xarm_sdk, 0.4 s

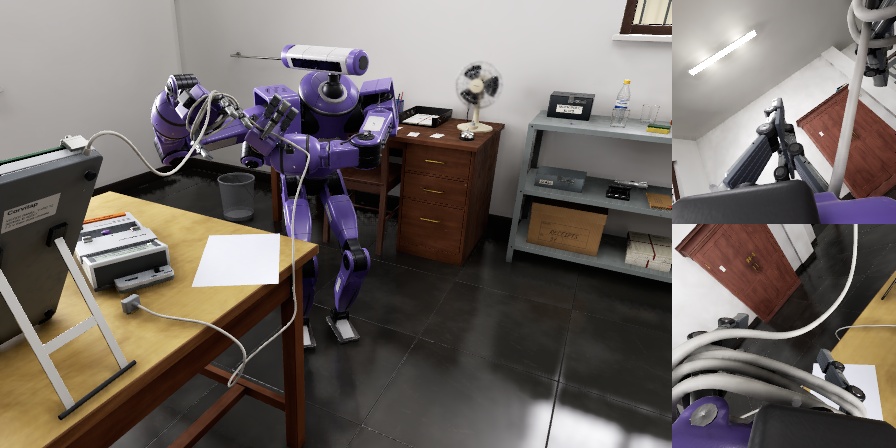R 649 -410 1101, 88 33 -35, -3 -70 -72, 105. L 556 -246 1150, 69 27 67, 66 -62 -42, 0. Camera 1815 -474 1376, -88 26 -40, 28 96 1
right.set_servo_cartesian([649.2, -410.1, 1100.7, -116.1, -36.9, -53.3])
right.set_gripper_position(698)
left.set_servo_cartesian([555.6, -246.4, 1150.0, -32.1, -37.6, -112.5])
left.set_gripper_position(0)

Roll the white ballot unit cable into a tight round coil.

right.set_servo_cartesian([684.1, -350.7, 1178.5, -99.8, -28.5, -56.9])
right.set_gripper_position(720)
left.set_servo_cartesian([580.5, -220.1, 1119.1, -29.4, -43.2, -119.9])
